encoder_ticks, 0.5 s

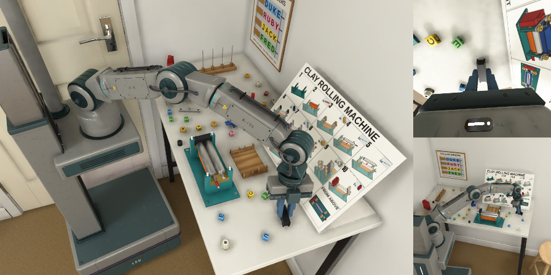R joints 52 63 -13 44 2 68 -125, 428 -627 27, -8 -19 -98, 92 -39 0, 18. Torso joints 430. Camera 24 -932 796, 32 62 -72, 89 -46 0
2639,2760,1897,2544,2075,2818,620,18,430

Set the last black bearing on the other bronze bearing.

2634,2738,1891,2535,2077,2857,652,0,430
